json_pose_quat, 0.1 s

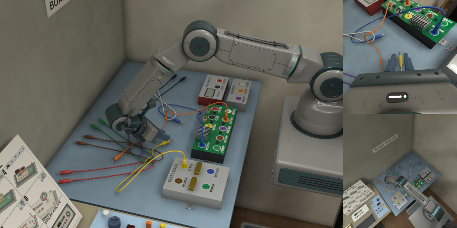R 546 7 43, -49 -58 -65, -76 65 0, 22. Base. Camera 214 1172 1008, 21 -78 -58, -96 -26 1
{"arm": {"position": [0.546, 0.007, 0.043], "rotation": [0.381, 0.381, -0.824, 0.175], "gripper": 0.022}, "base": [0.000, 0.000, 0.000]}

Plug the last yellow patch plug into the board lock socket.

{"arm": {"position": [0.546, 0.006, 0.037], "rotation": [0.379, 0.381, -0.825, 0.177]}}
